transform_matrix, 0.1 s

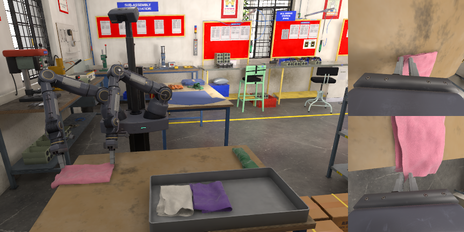R 433 -382 23, 40 21 -89, 91 0 40, 13. L 434 -112 28, 46 0 -89, 89 0 46, 14. Base. Camera 1582 149 665, -95 8 -32, 9 100 -3
right matrix: -0.085 0.914 0.396 0.433 0.978 -0.001 0.211 -0.382 0.193 0.405 -0.894 0.023; gripper: 0.013
left matrix: 0.002 0.890 0.456 0.434 1.000 -0.001 -0.002 -0.112 -0.001 0.456 -0.890 0.028; gripper: 0.014
base: 0.000 0.000 0.000

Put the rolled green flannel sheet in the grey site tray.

right matrix: -0.096 0.918 0.385 0.429 0.973 0.004 0.232 -0.386 0.211 0.397 -0.893 0.028
left matrix: 0.002 0.897 0.442 0.429 1.000 -0.002 -0.001 -0.111 0.000 0.442 -0.897 0.034
